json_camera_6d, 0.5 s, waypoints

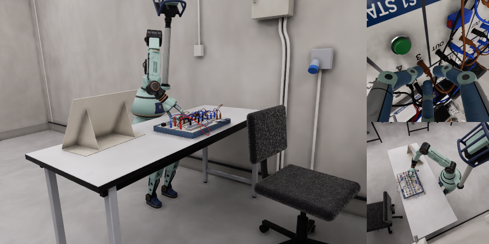R -8 -31 1635, 69 69 23, 72 -69 -7, 20, tips 0 -17 147, 16 9 147, -16 9 147. Base. Camera 1174, -3 -97 -23
{"arm": {"position": [-0.008, -0.031, 1.635], "rotation": [-0.114, -0.213, 0.970, 0.716, -0.694, -0.069], "gripper": 0.020, "thumb": [0.000, -0.017, 0.147], "index": [0.016, 0.009, 0.147], "middle": [-0.016, 0.009, 0.147]}, "base": [0.000, 0.000, 0.000]}

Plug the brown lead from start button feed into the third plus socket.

{"arm": {"position": [-0.026, -0.090, 1.624], "rotation": [-0.114, -0.214, 0.970, 0.714, -0.696, -0.070], "gripper": 0.019, "thumb": [0.000, -0.017, 0.147], "index": [0.016, 0.009, 0.147], "middle": [-0.016, 0.010, 0.147]}, "base": [0.000, 0.000, 0.000]}
